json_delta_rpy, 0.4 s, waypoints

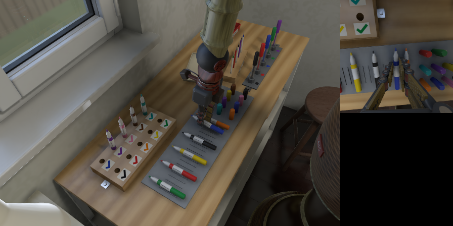R 528 -106 46, 6 -6 -100, -38 -93 3, 14. Camera 463 476 755, 19 -63 -76, -97 -23 -6

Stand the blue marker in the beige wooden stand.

{"arm": {"position": {"x": 48.1, "y": 49.4, "z": 55.9}, "rotation": {"roll": -9.8, "pitch": -24.1, "yaw": -2.8}, "grip": 0.00}}
